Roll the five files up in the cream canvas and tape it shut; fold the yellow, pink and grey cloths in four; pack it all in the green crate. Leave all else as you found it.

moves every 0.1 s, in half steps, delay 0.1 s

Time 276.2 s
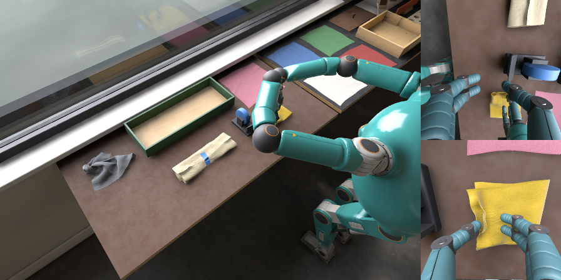C553 R573770496500600500575500567033t500474646i512525647m488525647e647706503 L557744462500600500437500577037t500527645i512474646m488474646e543684388

hold
hold
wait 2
R497494497
R494488494
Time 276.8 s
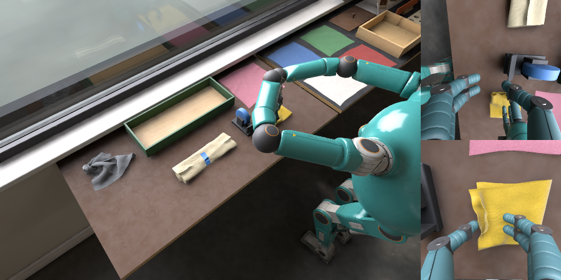C553 R572770496500600500575500567042t500470646i512529647m488529647e646706502 L557744462500600500437500577037t500527645i512474646m488474646e543684388

R494482494
R496478495500502500500
R497474499500508500500
R501470502500514500500
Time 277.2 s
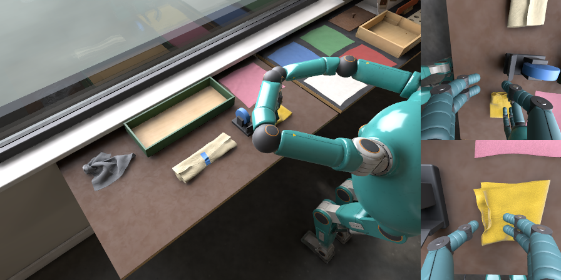C553 R571766494500600500575500566042t500470646i512529647m488529647e645704501 L557744462500600500437500577037t500527645i512474646m488474646e543684388

R503462503500516500500
R503460503500514500500
R503474501
hold
